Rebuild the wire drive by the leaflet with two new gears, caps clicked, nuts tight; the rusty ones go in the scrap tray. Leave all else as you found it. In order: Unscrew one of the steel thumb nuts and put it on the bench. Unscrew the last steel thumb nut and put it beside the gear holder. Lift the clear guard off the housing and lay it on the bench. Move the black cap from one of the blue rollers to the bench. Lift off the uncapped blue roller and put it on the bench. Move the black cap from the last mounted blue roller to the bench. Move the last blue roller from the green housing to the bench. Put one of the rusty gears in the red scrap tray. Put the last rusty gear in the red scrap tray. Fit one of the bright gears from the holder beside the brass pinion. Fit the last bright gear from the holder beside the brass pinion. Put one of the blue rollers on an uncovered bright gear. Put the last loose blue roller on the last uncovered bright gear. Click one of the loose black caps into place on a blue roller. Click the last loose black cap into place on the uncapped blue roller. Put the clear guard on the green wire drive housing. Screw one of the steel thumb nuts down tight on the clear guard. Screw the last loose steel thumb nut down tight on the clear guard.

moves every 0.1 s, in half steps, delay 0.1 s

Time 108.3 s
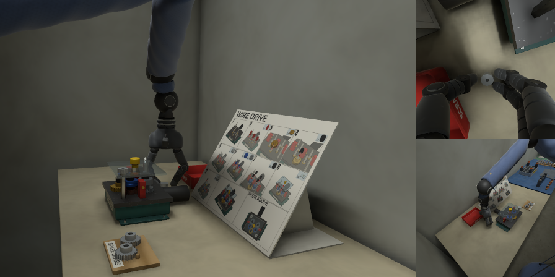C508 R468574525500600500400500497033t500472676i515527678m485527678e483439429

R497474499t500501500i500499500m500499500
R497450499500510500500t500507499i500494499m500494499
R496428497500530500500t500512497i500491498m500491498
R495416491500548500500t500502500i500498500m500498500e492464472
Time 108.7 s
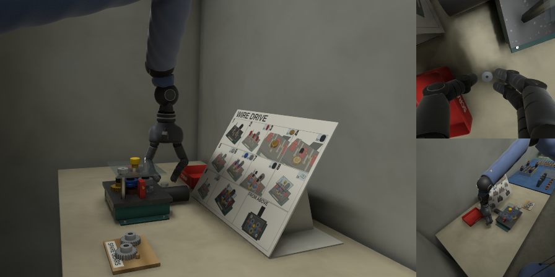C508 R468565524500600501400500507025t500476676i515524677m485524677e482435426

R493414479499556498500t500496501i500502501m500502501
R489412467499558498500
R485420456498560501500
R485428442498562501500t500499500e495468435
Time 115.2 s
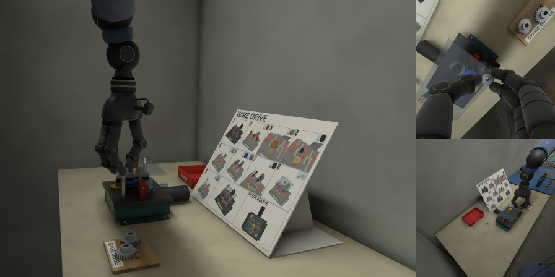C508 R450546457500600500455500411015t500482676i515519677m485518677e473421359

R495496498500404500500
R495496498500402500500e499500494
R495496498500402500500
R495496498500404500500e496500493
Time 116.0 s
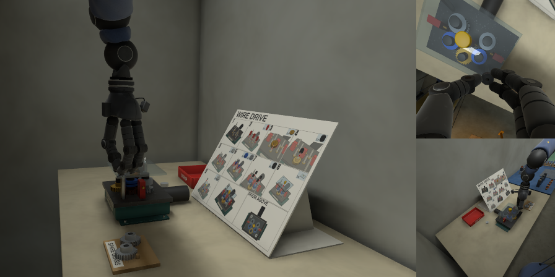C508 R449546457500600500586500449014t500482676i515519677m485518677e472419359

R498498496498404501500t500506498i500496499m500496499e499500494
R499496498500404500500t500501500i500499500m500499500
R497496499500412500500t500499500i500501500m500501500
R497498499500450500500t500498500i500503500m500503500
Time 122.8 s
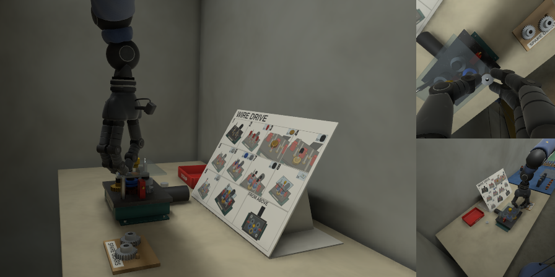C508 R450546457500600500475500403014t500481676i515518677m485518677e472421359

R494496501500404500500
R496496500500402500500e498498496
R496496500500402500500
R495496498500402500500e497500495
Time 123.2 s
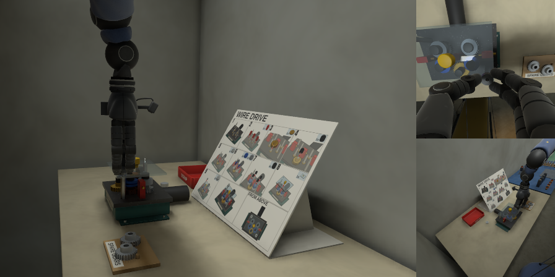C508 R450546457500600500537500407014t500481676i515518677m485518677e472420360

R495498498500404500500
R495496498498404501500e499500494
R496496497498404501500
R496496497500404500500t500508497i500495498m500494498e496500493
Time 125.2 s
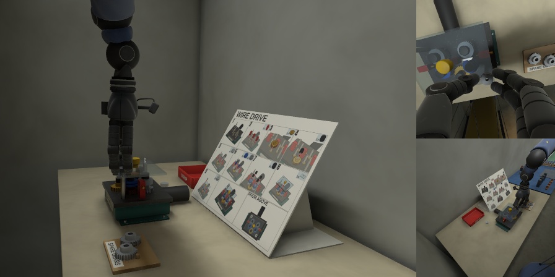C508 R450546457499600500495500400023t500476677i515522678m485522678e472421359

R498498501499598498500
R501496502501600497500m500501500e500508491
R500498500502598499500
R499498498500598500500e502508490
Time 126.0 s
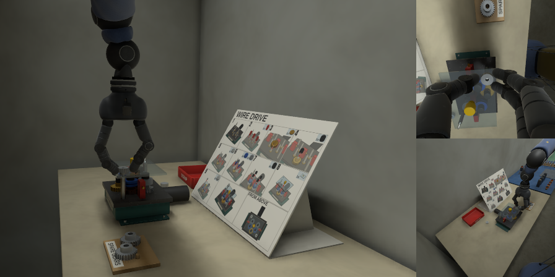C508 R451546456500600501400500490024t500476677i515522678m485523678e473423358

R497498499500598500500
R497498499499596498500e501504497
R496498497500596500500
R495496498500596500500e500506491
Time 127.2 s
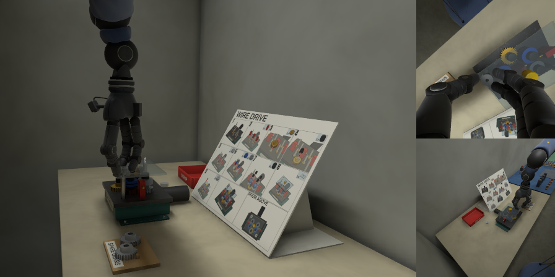C508 R450546456500600500544500590024t500476677i515522678m485523678e473424357

R495498503499574498500t500505500i500496500m500496500
R495498503500544500500t500505500
R496498502500518500500t500505500i500496500m500496500
Rt500501499i500499500m500500501
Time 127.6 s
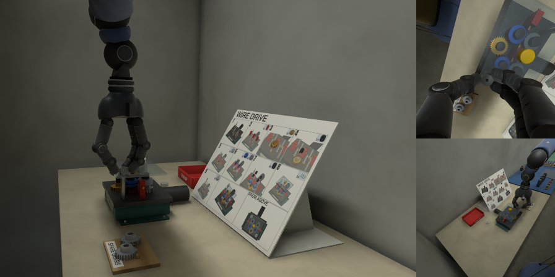C508 R449546456500600500574500567017t500480677i515519678m485520678e474424358

R498498501500500500500t500505498i500498499m500497499
Rt500509496i500495498m500494497
hold
R497496499500492500500m500495498
R498496501500482500500t500509497i500495499m500494499
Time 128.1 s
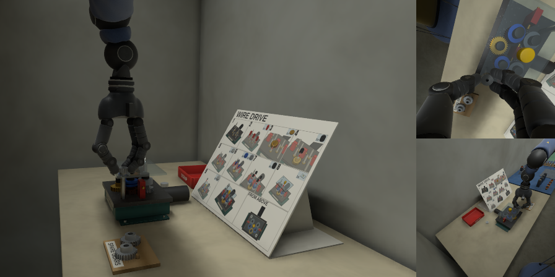C508 R449546456500600500574500567015t500481676i515518677m485519677e474425358

R498496501500456500500m500494498e497498495
R500496500500426500500t500510497i500494498
R500496500500408500500t500511496i500493498m500493498e498500492
R500496500500404500500i500493497m500492497
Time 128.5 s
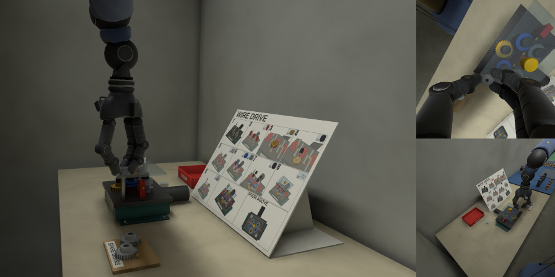C508 R450546456500600500542500591015t500481676i515518678m485519678e473424357

R501496502500404500500e498500492
R501496502500404500500
R499496503500404500500e498500496
R499496503500402500500
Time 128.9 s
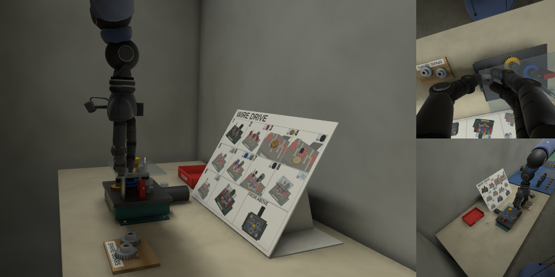C508 R450546455500600500473500596014t500481676i515518677m485518677e473424357

R499496503500404500500e499500494
R499496503500404500500
R498496505500404500500e498498496
R498496505500402500500
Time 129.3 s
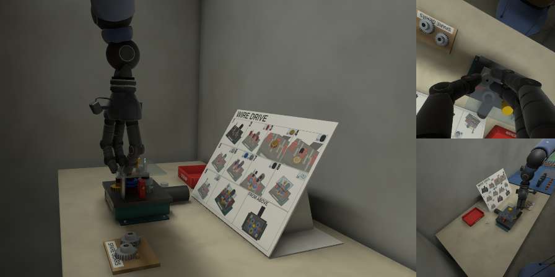C508 R451546456500600500417500555014t500481676i515517677m485518677e473423358

R497496504500404500500e498500496
R497496504500404500500
R496496505500404500500e500500496
R496496505500402500500
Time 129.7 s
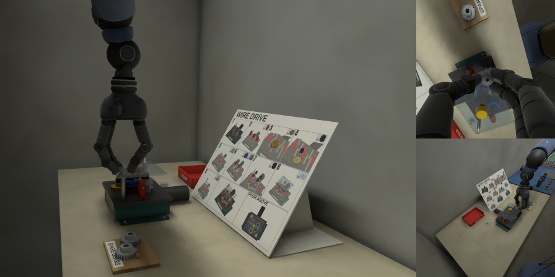C508 R451546456500600500401500488014t500481676i515518677m485518677e473422358

R495496503500402500500e498498496
R495496503500402500500
R495496503500404500500e498498496
R495496503500404500500
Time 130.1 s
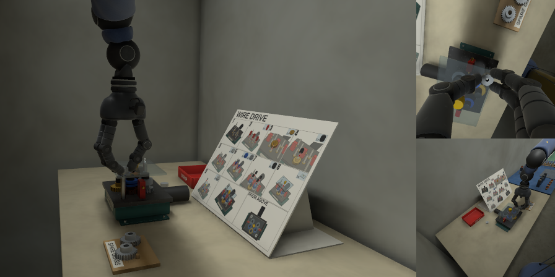C508 R451546457500600500432500426014t500481676i515518677m485518677e473421359

R494496501500402500500e498500496
R494496501500402500500
R494496501500404500500e497500495
R494496501499404503500
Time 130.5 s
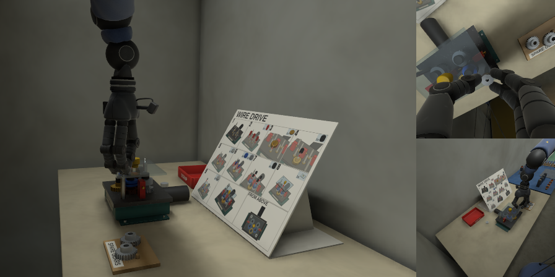C508 R450546457500600500497500400014t500481676i515518677m485518677e472420360

R493496499498404501500e500500496
R495496498500404500500e497498495
R495496498500402500500
R495496498500402500500e498502492
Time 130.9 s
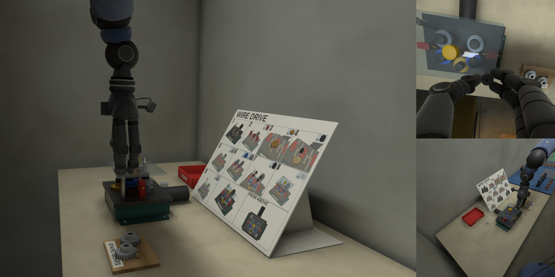C508 R450546457500600500562500422014t500481676i515518677m485518677e472420360

R496496497500404500500
R496496497500404500500t500510496i500494498m500493498e496500493
R496496497498404501500t500504498i500498499m500497499
R496496497498404501500t500499500i500501500m500501500e498500492
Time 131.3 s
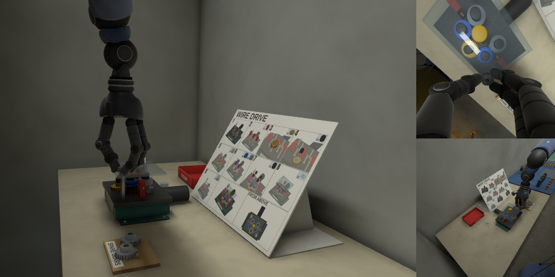C508 R449546457500600500598500481014t500481676i515518677m485519678e471419360

R499498498500426500500t500498500i500502500m500502500
Rt500497500i500502500m500503500
R498496501500518500500i500502500m500502500
R496496502500562500500m500501500e501502497
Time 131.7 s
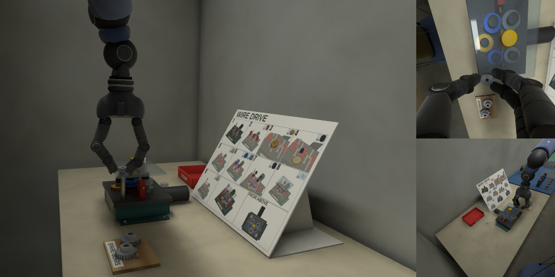C508 R449546456500600500598500521020t500478677i515520677m485521678e471419359

R497498504500588500500m500499500
R497498504500596500500e502508499
R497498504500598500500t500499500m500499500
R497498504499598498500m500501500e503506494
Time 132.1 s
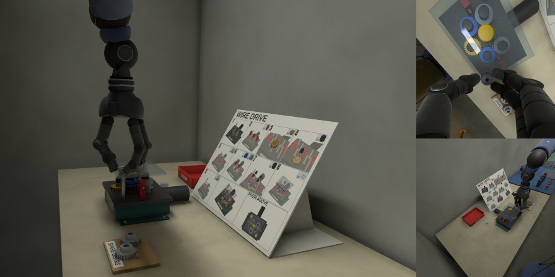C508 R449546457500600500591500459021t500478676i515521677m485521678e472420359

R499498503499596498500t500499500
R499498503499596498500e503506496
R499498503500596500500i500501500
R499496503502596499500e500506491
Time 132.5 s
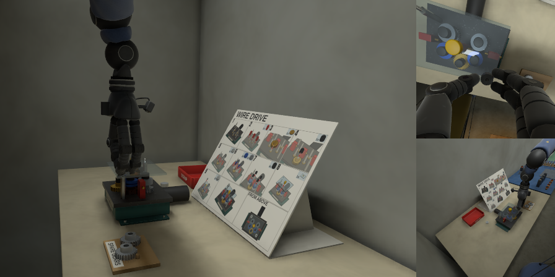C508 R450546457500600500543500410023t500477677i515521677m485522678e472420360

R501496502502600499500
R500496500499600498500e501506493
R500498500499600498500
R498498501500600500500e500506491
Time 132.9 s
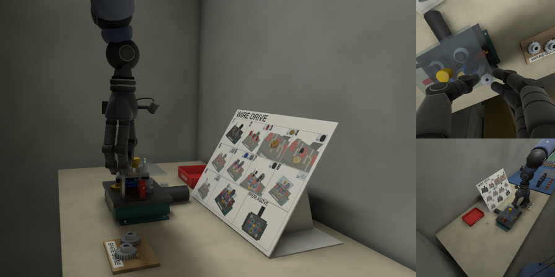C508 R450546457500600500482500402023t500477677i515522677m485522678e472421359

R498498501500600500500
R499498498500598500500
R500498500499596498500e502508492
R499498498499596498500
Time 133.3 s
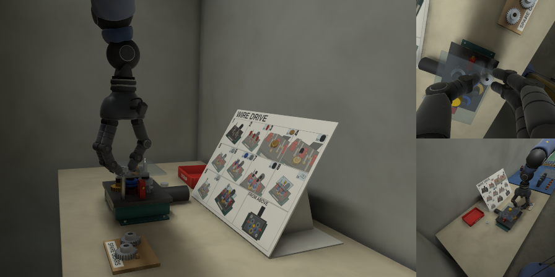C508 R451546457500600500421500439023t500477677i515522677m485522678e473422358

R497498499499598498500e501504493
R496498497500598500500
R496498497500596500500e500506491
R497498499500594500500
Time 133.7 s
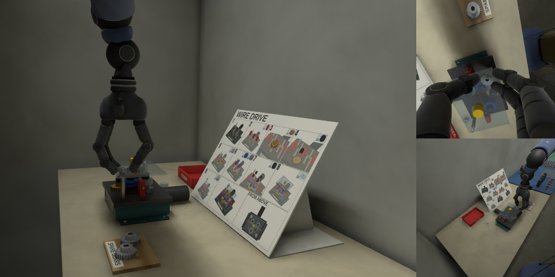C508 R451546456500600500401500514023t500477677i515522677m485522678e473423358

R496496500500596500500e501506493
R496498500500598500500
R496498500499598498500e502506492
R495498498499596498500
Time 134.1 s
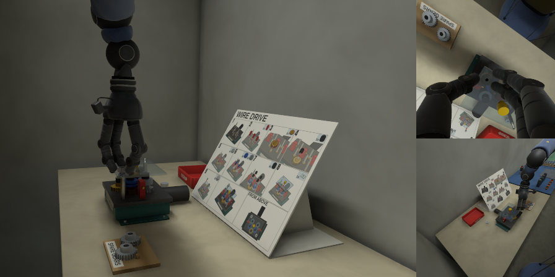C508 R450546456500600500434500575023t500477677i515522677m485522678e473423358

R496496500500596500500e500506491
R494498501500596500500
R494498501500596500500e501506493
R494498501500596500500
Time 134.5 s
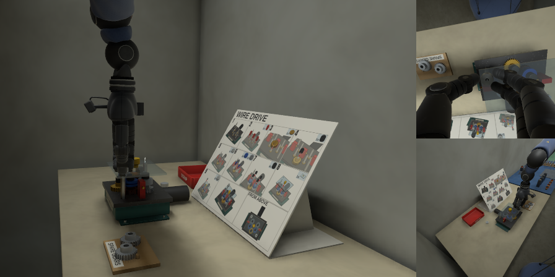C508 R450546456500600500498500600023t500477677i515522677m485522678e473424358

R496496502499596498500e502504495
R496498502499596498500
R495498503502578499500t500505500i500496500m500496500e499506494
R496498502502550499500
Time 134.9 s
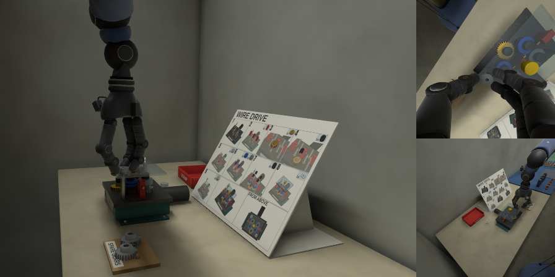C508 R450546456500600500562500578023t500477677i515522677m485522678e473424358

R497496499500524500500t500505500m500496500
Rt500499500i500496501m500496500
Rt500503499i500499500m500498500
R496498502t500508497i500496498m500495498
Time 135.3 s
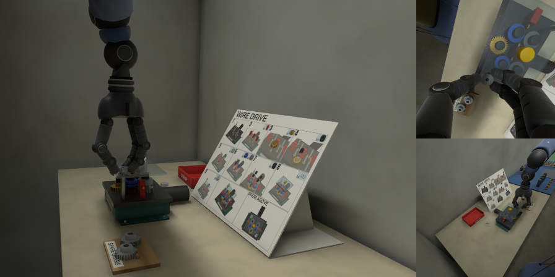C508 R449546456500600500574500567018t500479677i515519678m485519678e473424358

Rt500513495i500493497m500493497
Rm500492497
R498496501500498500500t500512495i500492497m500491497
R498496501500490500500
R498496501500476500500t500511496
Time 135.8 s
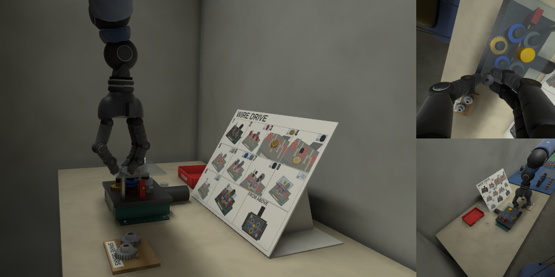C508 R449546456500600500573500568014t500481676i515518677m485518678e473424358

R498496501500446500500
R498496501500418500500t500509497i500494498m500494498e498500492
R500496500500404500500
R498496501500404500500t500510496i500493498m500493497e497500495
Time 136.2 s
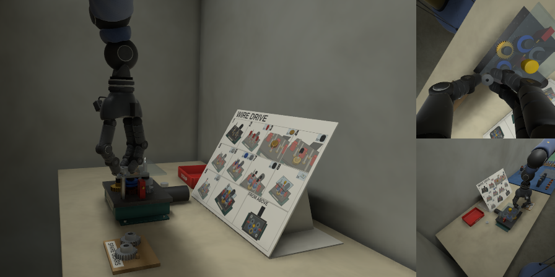C508 R450546456500600500537500593015t500481676i515518677m485518678e473424357

R499498503500404500500t500512495i500492497m500492497
R499496503500404500500e497500495
R499496503500404500500
R499496503500402500500t500512496e498500496
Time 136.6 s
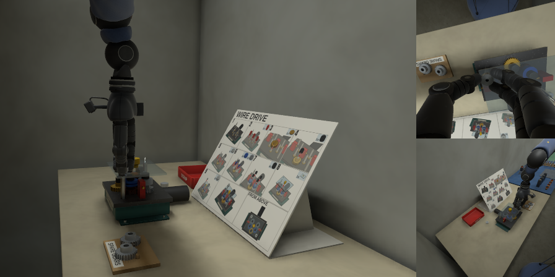C508 R450546456500600500468500595014t500481676i515518677m485518678e473424357

R499496503500404500500
R497496504500404500500e500500496
R497496504500404500500
R497496504500404500500e499500498
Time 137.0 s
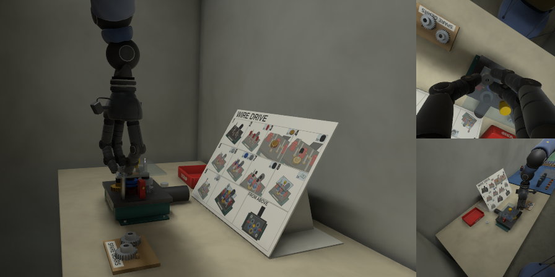C508 R451546456500600500414500551014t500481677i515518677m485518678e473423358

R497498504500402500500
R497496504500402500500e497498499
R496496505500404500500
R495496503500404500500e499500498
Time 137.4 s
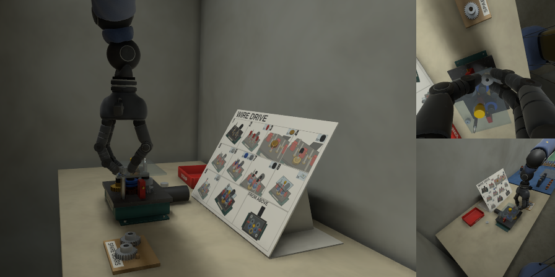C508 R451546457500600500402500482014t500481677i515518677m485518678e473422358

R495496503500404500500
R495498503500404500500e498500496
R495498503500404500500
R494496501500402500500e498500496
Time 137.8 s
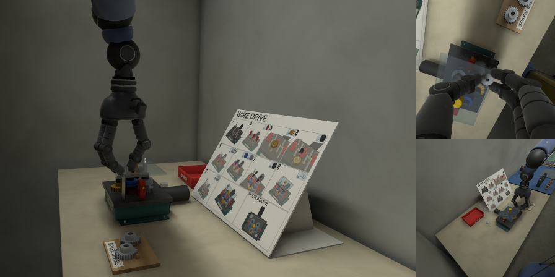C508 R451546457500600500436500423014t500481677i515518677m485518678e472421359

R494496501500402500500
R494496501500404500500e499500494
R496496500500404500500
R496496500500404500500e497498495
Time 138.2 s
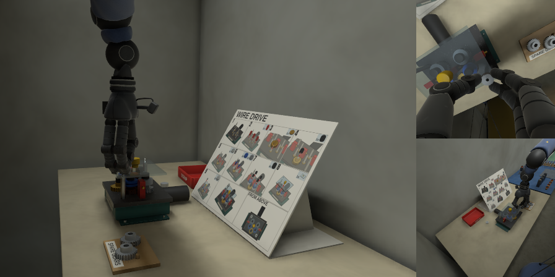C508 R450546457500600500502500400014t500481677i515518677m485518678e472420360

R496498500500402500500
R495496498500404500500e497500495
R495496498498402501500
R497496499498404501500e499500494
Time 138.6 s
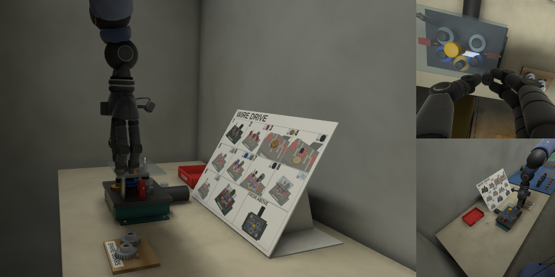C508 R449546457500600500566500425014t500481677i515518677m485518678e472420360

R497496499500402500500
R496496497500404500500t500508497i500494498m500494498e497500490
R496498497500404500500t500502499i500498499m500498499
R497498499500406500500t500499500i500501500m500501500e498500492
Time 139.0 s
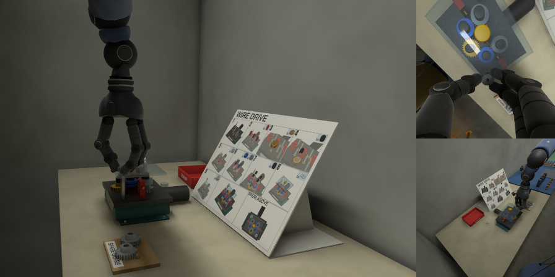C508 R449546456500600500599500486015t500481677i515518677m485518678e471419359

R497496499500438500500t500498500i500502500m500502500
R498496501500482500500t500497500i500503500m500503500
R497498504500532500500
R497498504500572500500m500502500e502506495
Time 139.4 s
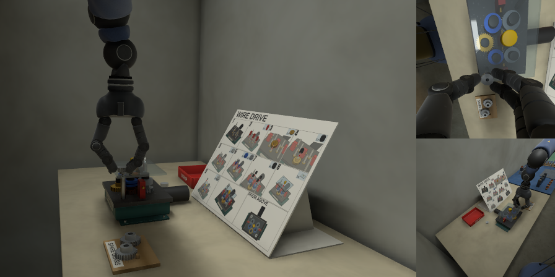C508 R449546456500600500598500519020t500478677i515521677m485521678e471419359

R496498502500592500500i500499500
R497498504499596498500t500499500i500499500e503506496
R499498503499598498500i500500501
R499498503500598500500e502506495
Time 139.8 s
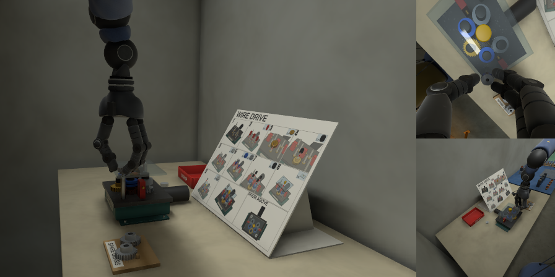C508 R449546457500600500589500455022t500477677i515521677m485522678e472420360

R499498503500596500500i500501500
R499496503500596500500e502506495
R499498503499596498500
R499496503499598498500e502508492
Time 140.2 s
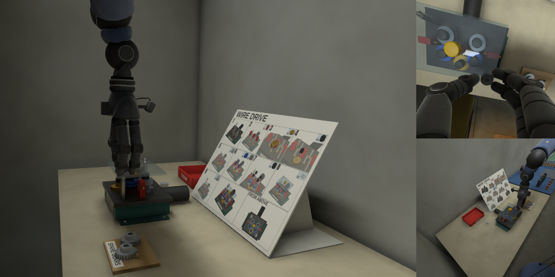C508 R450546457499600500538500408023t500476677i515522678m485522678e472420360

R498498501502598499500
R500498500502600499500e500510487
R500498500499600498500
R498496501499600498500e501504497
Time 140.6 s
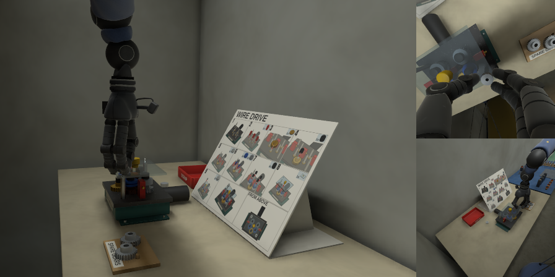C508 R450546457500600500467500405023t500476677i515522678m485522678e472421359

R498498501500600500500
R499498498500598500500e501508488
R499498498500596500500
R499498498499596498500e501506493
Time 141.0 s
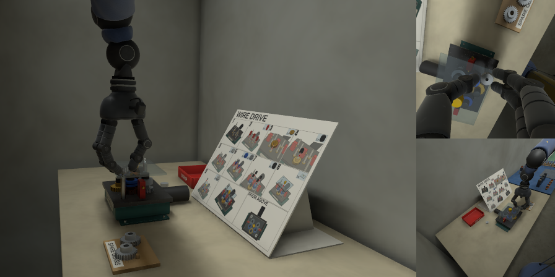C508 R451546457500600500413500450023t500476677i515522678m485522678e473422358

R497498499500598500500
R497496499500596500500e500506491
R496498497500596500500
R496498497499598498500e502504495
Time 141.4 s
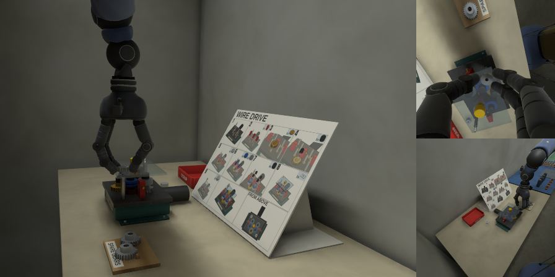C508 R451546456500600500402500519023t500476677i515522678m485522678e473423357

R496498497499598498500
R496496500500596500500e499506494
R496498500500596500500
R496498500500596500500e501506493
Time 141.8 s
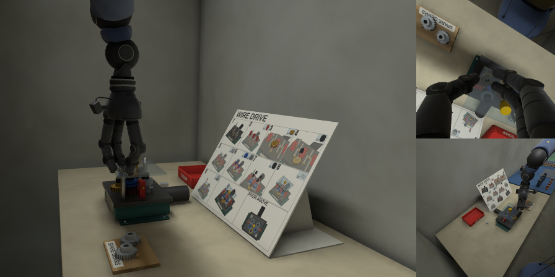C508 R450546456500600500437500578023t500476677i515522678m485522678e473423357

R494498501500598500500
R494498501500596500500e501506493
R494498501500596500500
R496496502499596498500
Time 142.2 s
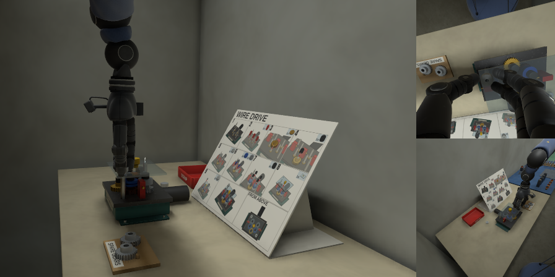C508 R450546456500600500503500600023t500476677i515522678m485522678e473424357

R496496502499596498500e502506495
R495498503500594500500t500503500i500498500m500498500
R494498501502570499500t500506500i500496500m500495500e498504492
R496498500500542500500i500496500
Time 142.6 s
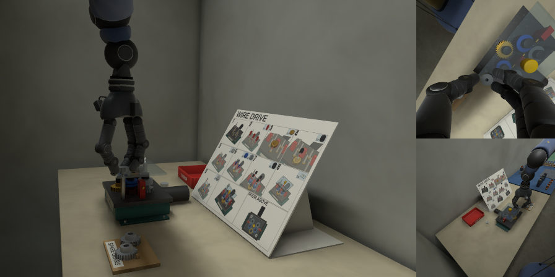C508 R449546456500600500566500575021t500478677i515521678m485521678e473424358

R498496501500518500500t500501500i500496500m500501500
Rt500503499i500499500m500498499
R496498502t500508497i500496499m500494498
Rt500510496i500495498m500493498
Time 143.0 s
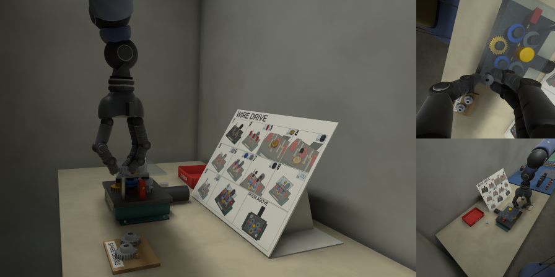C508 R449546456500600500574500567016t500481677i515519678m485519678e473424358

hold
R498498501500490500500t500509497i500494498
R498498501500478500500m500494498
R498496501500452500500
R498496501500422500500e499500494
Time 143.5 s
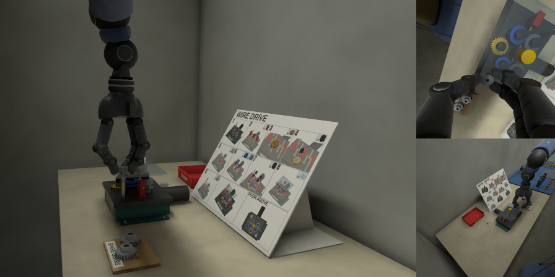C508 R449546456500600500566500575015t500481677i515518678m485519678e473424357

R500498500500404500500t500510496i500494498m500493498
R500496500500400500500t500511496i500493498e497500495
R499496503500400500500t500513495i500492497m500492497
R499498503500400500500e497500495
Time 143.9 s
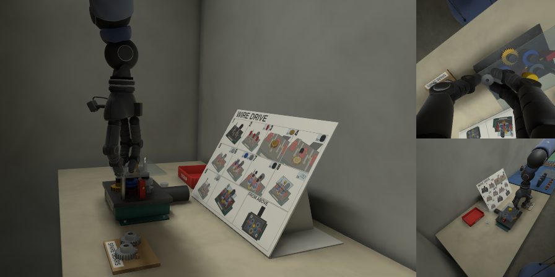C508 R450546455500600500504500600015t500482677i515519678m485518678e473424357

R499498503500402500500
R497496504500402500500e498500496
R497496504500400500500
R497496504500402500500e500502496
